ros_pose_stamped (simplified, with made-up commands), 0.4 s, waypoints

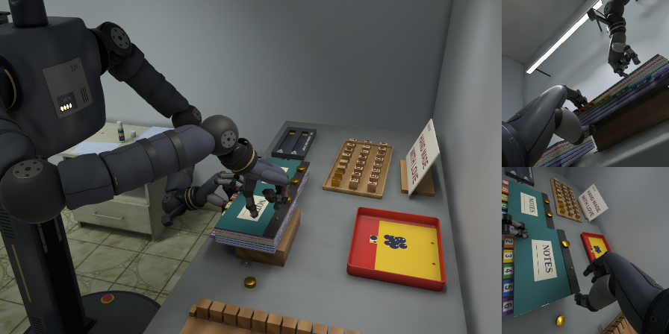R 609 -40 930, 2 0 -100, 66 75 1, 24, tips 15 20 124, 15 74 126, 6 43 74, -10 41 66, -22 39 59. L 501 116 847, 98 3 -20, -19 -1 -98, 35, tips 15 -22 124, 22 -72 125, 5 -72 124, -11 -43 56, -22 -42 51. Base. Camera 854 -807 1433, -30 84 -45, 94 33 -2
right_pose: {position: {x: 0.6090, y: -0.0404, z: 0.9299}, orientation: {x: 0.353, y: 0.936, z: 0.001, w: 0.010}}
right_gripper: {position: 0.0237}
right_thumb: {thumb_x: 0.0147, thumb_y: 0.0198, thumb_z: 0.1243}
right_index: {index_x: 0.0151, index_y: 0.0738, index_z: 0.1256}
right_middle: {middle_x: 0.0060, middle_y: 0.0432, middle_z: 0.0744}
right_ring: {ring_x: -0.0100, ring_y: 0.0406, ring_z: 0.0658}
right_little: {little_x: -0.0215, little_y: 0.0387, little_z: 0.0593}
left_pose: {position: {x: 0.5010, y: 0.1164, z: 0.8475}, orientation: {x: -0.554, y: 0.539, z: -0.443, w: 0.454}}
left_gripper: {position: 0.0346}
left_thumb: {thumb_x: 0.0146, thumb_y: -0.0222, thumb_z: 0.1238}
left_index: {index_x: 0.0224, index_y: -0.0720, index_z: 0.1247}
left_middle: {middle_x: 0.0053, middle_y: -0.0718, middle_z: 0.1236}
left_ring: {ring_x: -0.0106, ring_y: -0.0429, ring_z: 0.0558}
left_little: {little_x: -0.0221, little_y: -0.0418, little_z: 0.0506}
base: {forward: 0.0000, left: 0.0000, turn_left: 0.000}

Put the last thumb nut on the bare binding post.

right_pose: {position: {x: 0.6005, y: -0.1051, z: 0.8755}, orientation: {x: 0.550, y: 0.835, z: 0.002, w: 0.000}}
right_gripper: {position: 0.0238}
right_thumb: {thumb_x: 0.0148, thumb_y: 0.0201, thumb_z: 0.1243}
right_index: {index_x: 0.0150, index_y: 0.0737, index_z: 0.1256}
right_middle: {middle_x: 0.0060, middle_y: 0.0433, middle_z: 0.0746}
right_ring: {ring_x: -0.0096, ring_y: 0.0406, ring_z: 0.0654}
right_little: {little_x: -0.0213, little_y: 0.0387, little_z: 0.0593}
left_pose: {position: {x: 0.5022, y: 0.1168, z: 0.8477}, orientation: {x: -0.556, y: 0.540, z: -0.441, w: 0.452}}
left_gripper: {position: 0.0196}
left_thumb: {thumb_x: 0.0208, thumb_y: -0.0731, thumb_z: 0.0961}
left_index: {index_x: 0.0207, index_y: -0.0490, index_z: 0.1172}
left_middle: {middle_x: 0.0053, middle_y: -0.0514, middle_z: 0.1163}
left_ring: {ring_x: -0.0107, ring_y: -0.0429, ring_z: 0.0557}
left_little: {little_x: -0.0213, little_y: -0.0409, little_z: 0.0512}
base: {forward: 0.0001, left: 0.0000, turn_left: 0.000}
